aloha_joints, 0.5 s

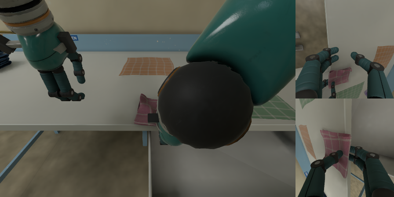R joints 104 23 -125 114 -146 69 140, 444 -47 813, 66 -1 -75, -75 -1 -66, 8, tips 0 -13 145, 12 14 146, -12 11 147. L joints 109 57 -116 117 -114 51 92, 479 168 901, 39 0 -92, 92 0 39, 30, tips 0 24 146, 12 -23 147, -12 -23 147. Torso joints 484. Base. Head 0 34. Camera 197 0 1058, 83 0 -56, 0 -100 0
[1.902, 1.000, -2.019, 2.034, -1.991, 0.884, 1.613, 0.24, 0.000, 0.024, 0.146, 0.012, -0.023, 0.147, -0.012, -0.023, 0.147, 1.819, 0.400, -2.175, 1.993, -2.556, 1.196, 2.451, 0.07, 0.000, -0.013, 0.145, 0.012, 0.014, 0.146, -0.012, 0.011, 0.147, 0.484, 0.000, 0.000, 0.000, 0.001, 0.599]

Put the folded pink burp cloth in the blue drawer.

[1.898, 0.997, -2.020, 2.031, -1.991, 0.882, 1.612, 0.24, 0.000, 0.024, 0.146, 0.012, -0.023, 0.147, -0.012, -0.023, 0.147, 1.990, 0.521, -2.113, 1.995, -2.159, 0.952, 2.171, 0.00, 0.000, -0.004, 0.146, 0.012, 0.006, 0.146, -0.012, 0.002, 0.147, 0.485, 0.000, 0.000, 0.000, 0.001, 0.597]
